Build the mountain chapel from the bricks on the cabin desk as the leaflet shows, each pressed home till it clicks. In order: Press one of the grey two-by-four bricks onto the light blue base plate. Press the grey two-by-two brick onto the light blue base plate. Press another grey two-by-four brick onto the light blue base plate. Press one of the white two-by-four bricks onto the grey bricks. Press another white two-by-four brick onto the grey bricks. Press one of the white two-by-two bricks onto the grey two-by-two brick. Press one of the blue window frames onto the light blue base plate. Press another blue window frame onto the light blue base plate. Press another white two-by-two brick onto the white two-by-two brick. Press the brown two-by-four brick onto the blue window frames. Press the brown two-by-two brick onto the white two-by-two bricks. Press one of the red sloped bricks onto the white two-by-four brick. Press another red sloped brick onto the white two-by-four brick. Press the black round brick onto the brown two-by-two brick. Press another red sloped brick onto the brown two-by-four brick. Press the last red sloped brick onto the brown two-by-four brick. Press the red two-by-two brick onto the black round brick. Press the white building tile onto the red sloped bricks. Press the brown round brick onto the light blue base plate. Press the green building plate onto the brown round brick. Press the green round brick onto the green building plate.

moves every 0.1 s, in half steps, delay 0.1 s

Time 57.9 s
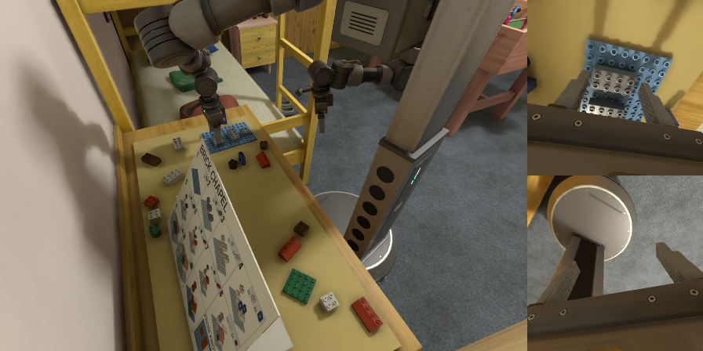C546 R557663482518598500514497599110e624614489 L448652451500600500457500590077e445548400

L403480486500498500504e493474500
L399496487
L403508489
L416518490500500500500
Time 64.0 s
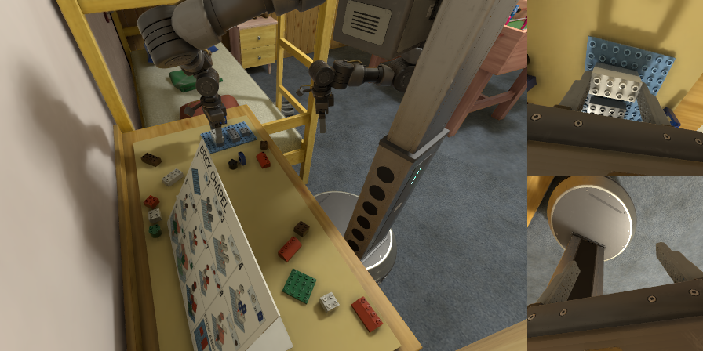C546 R558663482518598500514497599110e624614489 L452655451500600500457500590062e446551402

L500514500
L500504500502500499510
L500500500502500499508
hold
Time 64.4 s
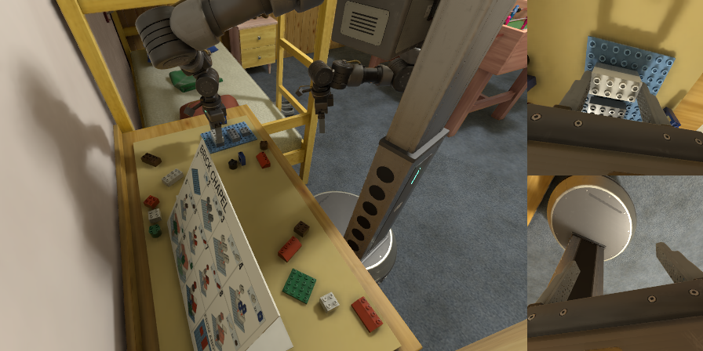C546 R557663482518598500514497599110e624614489 L452655451500600500457500590068e446551401

hold
L502496499
L502480499
L498460497500498500493
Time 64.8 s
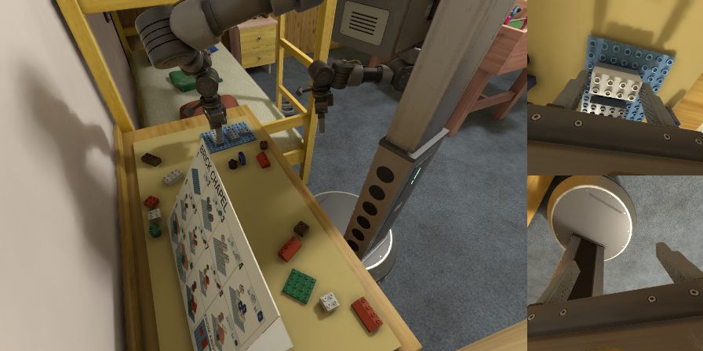C546 R557663482518598500514497599110e624614488 L452654451500600500457500590071e446550401

L486448480500492500500
L473446460500484500496
L459464436500480500500e501458441
L446484421500478500496
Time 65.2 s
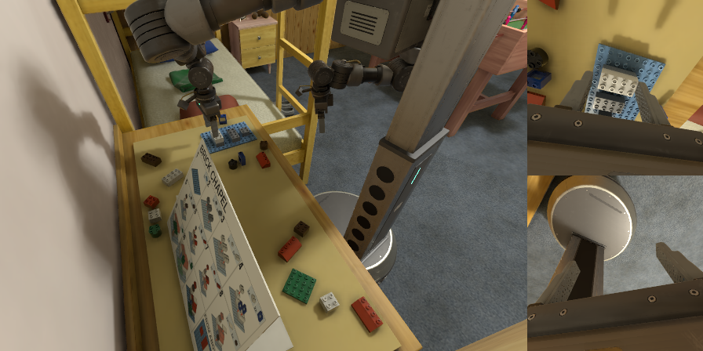C546 R557663482518598500514497599110e624614489 L447644444500600500448500586061e445543392

L440500413499478498500
L441508414499478498497
L443514413500478500500
L442520416501478502500
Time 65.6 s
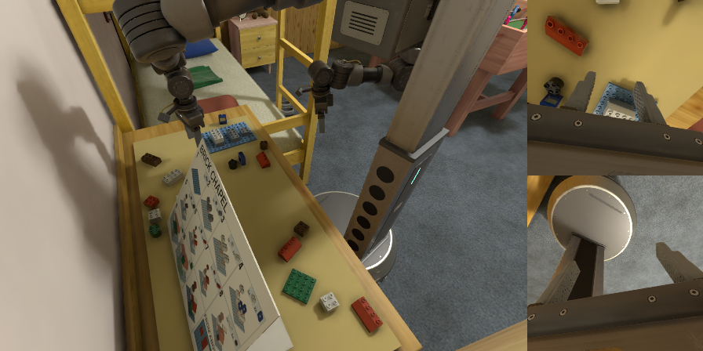C546 R557663482518598500514497599110e624614489 L435645426501600500435500576054e448538379

L444526415500478500500
L447528420500478500496
L451526429498480501500
L460522445498484501500
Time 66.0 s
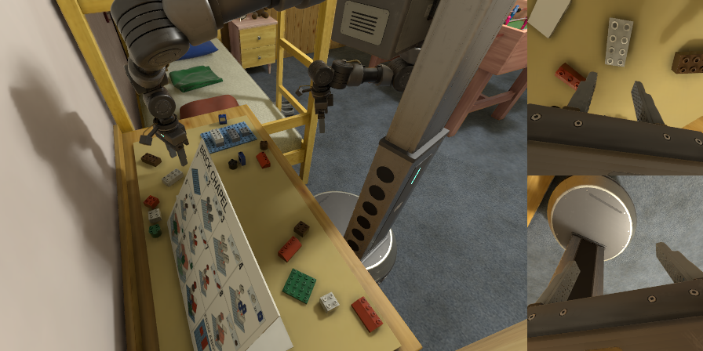C546 R557663482518598500514497599110e624614489 L424651409501600500424500565050e450538374

L475520464
L486516480501496502500
L495510493
hold
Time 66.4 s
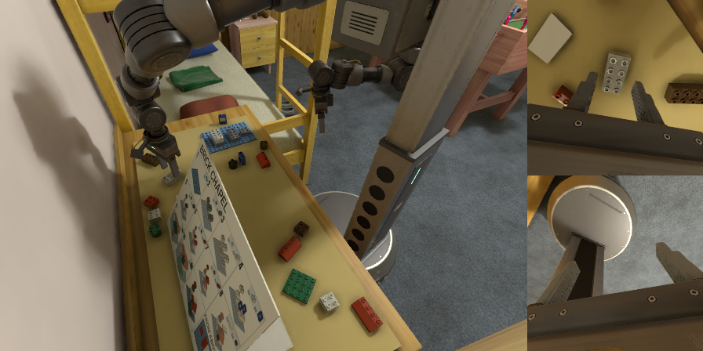C546 R557663482518598500514497599110e624614489 L420654404500600500421500562050e450540374

hold
hold
hold
L502518499
L503534498500498500500
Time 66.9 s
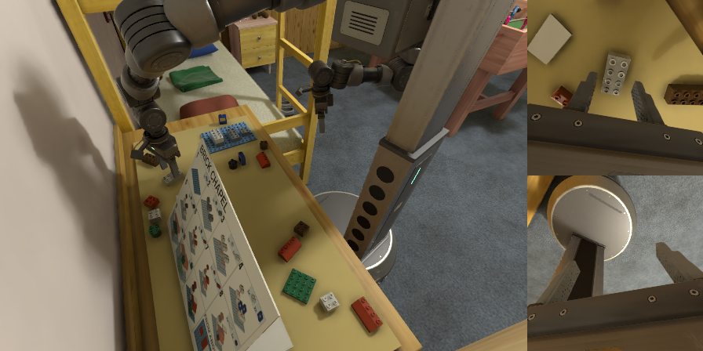C546 R557663482518598500514497599110e624614489 L420655404500600501421500562050e450540374

L503538498
L500526500500500500460
L500514500498500501460
L500504500498500501460
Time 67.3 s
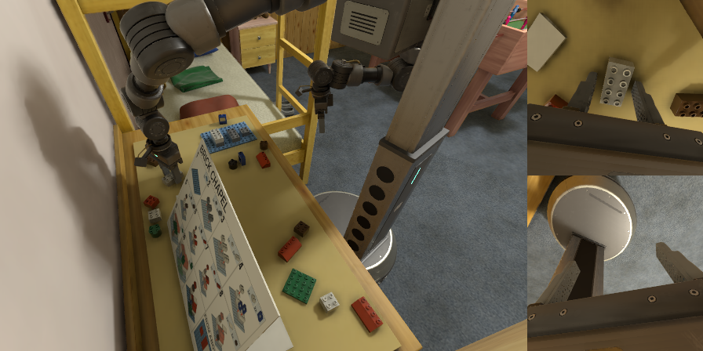C546 R557663482518598500514497599110e624614489 L420661404500600500421500561038e450544377

L501500502500500500462
hold
hold
L501496502
L508482509500494500500
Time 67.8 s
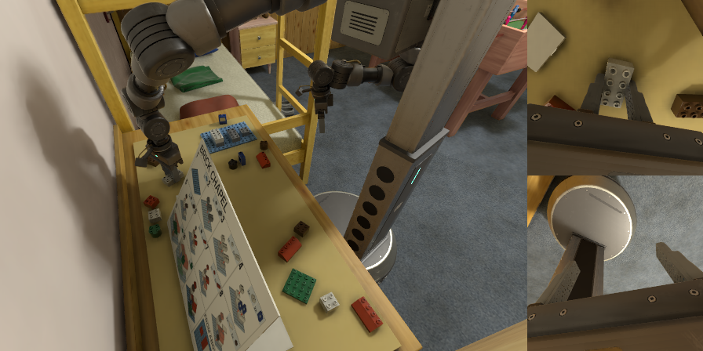C546 R557663482518598500514497599110e624614489 L420661404500600500421500561030e450544377

L519464521500486500500
L539456546500472500500
L558454567500460500500e494482502
L569456579500454500500e492486510
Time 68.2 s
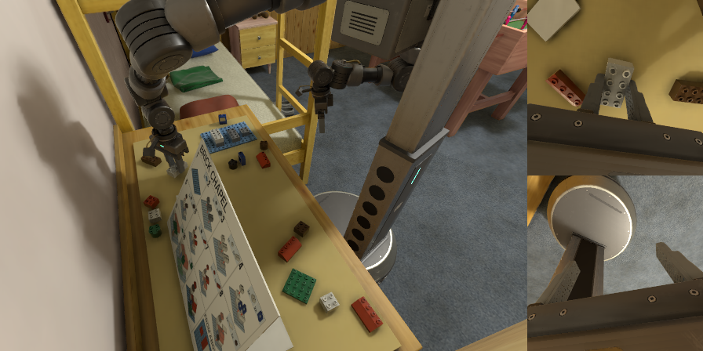C546 R557663482518598500514497599110e624614489 L428653412500600500411500546030e450540375

L570458581499452498500
L571464582499450498500
L572468584500450500500
L573478586502450499500
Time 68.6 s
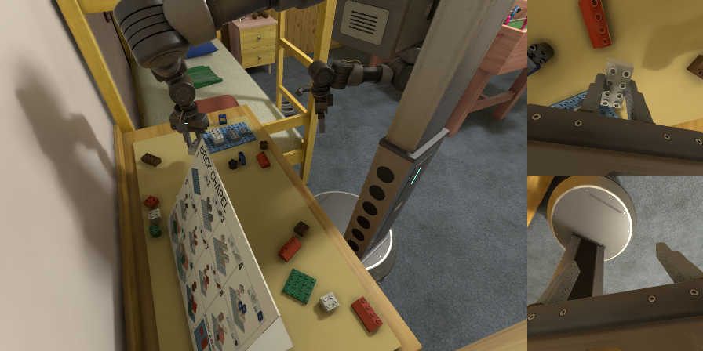C546 R557663482518598500514497599110e624614489 L441646427500600500401500517030e449540378

L574484587502450499500
L574492587499450498500e486530575
L573498586499452498500e488532586
L572502584500452500500
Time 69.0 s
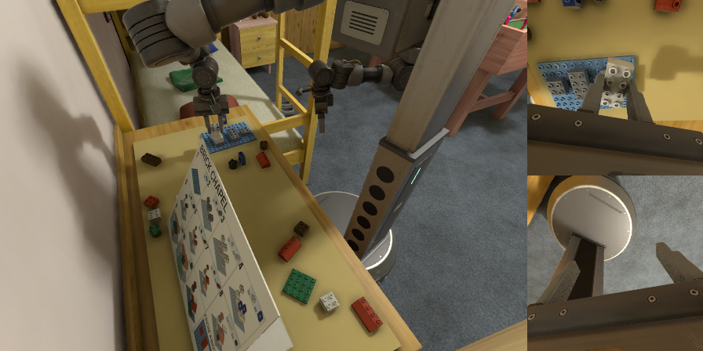C546 R557663482518598500514497599110e624614489 L458643447500600500403500477030e446547395

L564506575500456500500
L543524548500472500500
L518544519499488498500
L504542502
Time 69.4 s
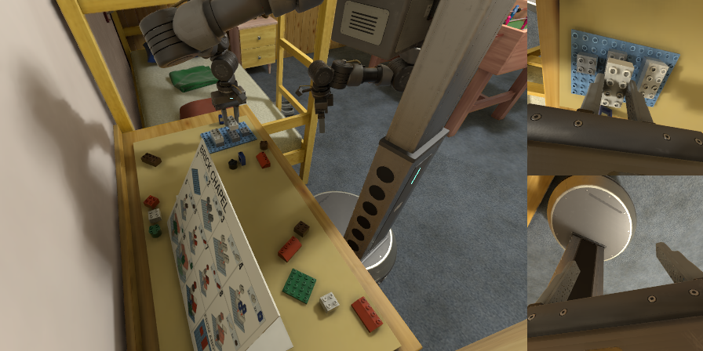C546 R557663482518598500514498599110e624614489 L467648458500600499409500457030e447554407

L499528498
L499516498501500502500
L501512502
hold
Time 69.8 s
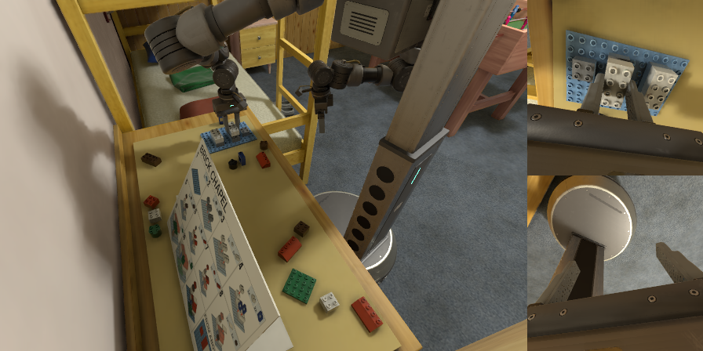C546 R557663482518598500514497599110e624614489 L467653458500600500410500457030e448557407

L500502500
hold
hold
hold
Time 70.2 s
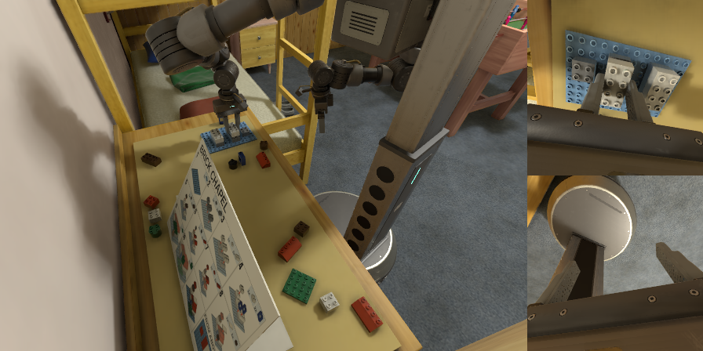C546 R557663482518598500514497599110e624614489 L467653458500600500410500457030e448557407

L500502500500498500500
L500504500
L500504500
L500504500
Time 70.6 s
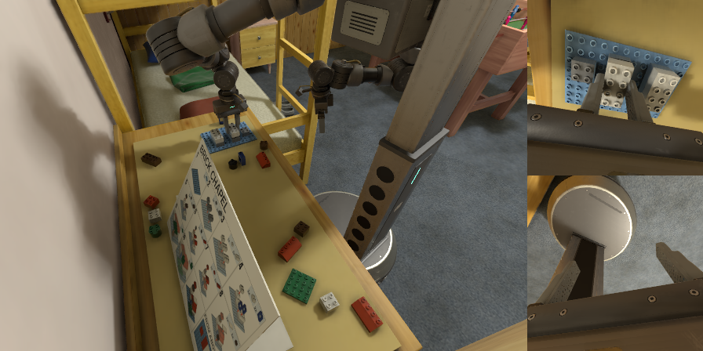C546 R557663482518598500514497599110e624614489 L467654458500600500410500456030e448557407

L501504502
L501506502
L501510502
L500516500
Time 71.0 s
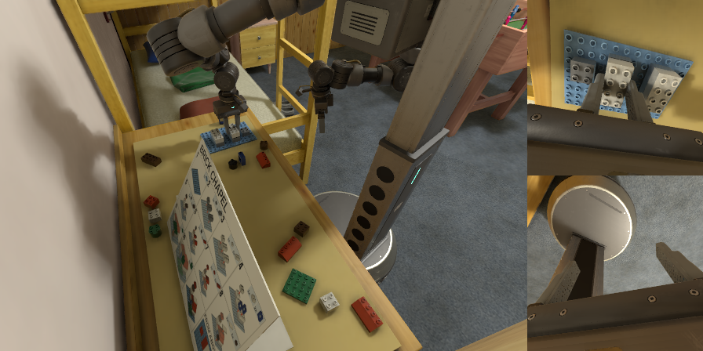C546 R557663482518598500514497599110e624614489 L467654458500600500410500457030e448558407

L500524500
L500530500
L500526500
hold
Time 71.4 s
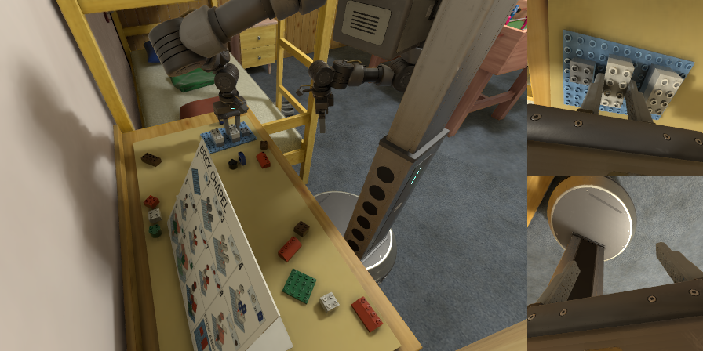C546 R558663482518598500514497599110e624614489 L467655458500600500410500456030e448558407

hold
L500514500
L500502500499500498510
L500500500499500498508
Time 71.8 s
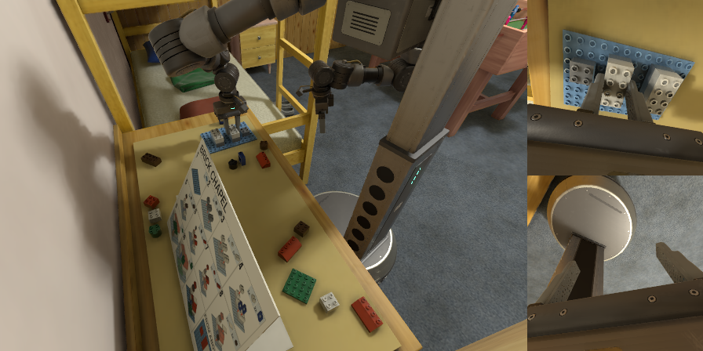C546 R557663482518598500514497599110e624614489 L467655458500600500410500456030e448558407

hold
L502500499
L502496499
L500478500
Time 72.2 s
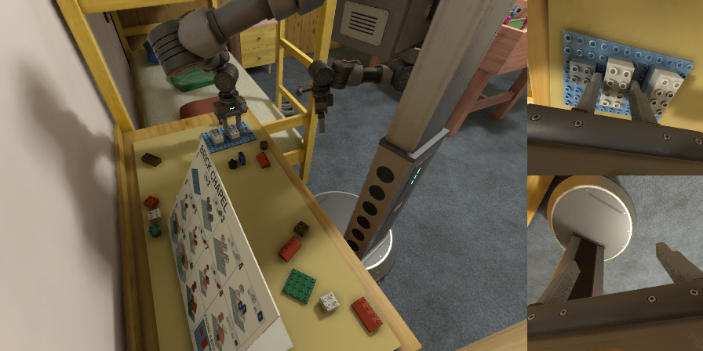C546 R557663482518598500514497599110e624614489 L467655458500600499410500457038e448558407

L498458497
L487444477
L477444453500502500503
L463462428e493450422
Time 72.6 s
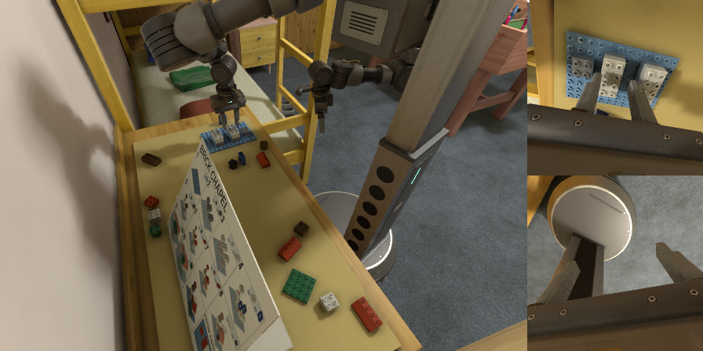C546 R557663482518598500514498599110e624614489 L464645454500600500410500457041e446552401

L453484411500502500500e501452410
L448496403500502500500
L448500403500502500503
L447500405500502500500
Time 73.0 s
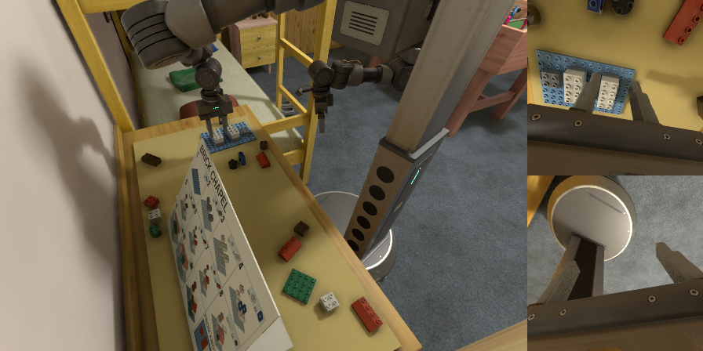C546 R557663482518598500514497599110e624614489 L454643434500600500409500458044e448543382

L450500406500502500500
L449502404500502500500
L448504403500502500500
L447508405500502500500
